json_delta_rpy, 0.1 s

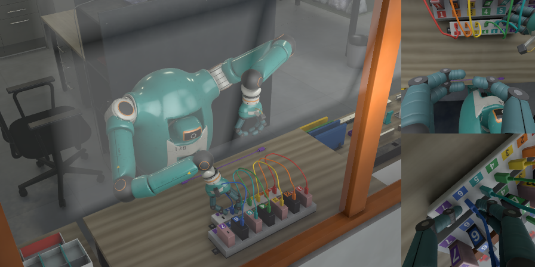R 509 -53 55, 27 28 -92, 50 78 38, 24, tips 0 -19 144, 12 22 146, -12 22 146. L 396 118 256, -1 -1 -100, -11 -99 1, 11, tips 0 15 128, 12 -12 129, -12 -13 129. Base. Camera 1536 -782 1233, -71 43 -55, 54 84 -4

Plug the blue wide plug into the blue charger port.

{"right": {"position": {"x": -2.5, "y": 0.5, "z": 5.5}, "rotation": {"roll": 0.1, "pitch": 0.2, "yaw": 0.0}, "grip": 0.24, "thumb": {"thumb_x": 0.0, "thumb_y": -1.7, "thumb_z": 0.2}, "middle": {"middle_x": 0.0, "middle_y": -0.9, "middle_z": 0.0}}, "left": {"position": {"x": -3.1, "y": 5.8, "z": -7.4}, "rotation": {"roll": 0.2, "pitch": -0.2, "yaw": -5.8}, "grip": 0.10}}
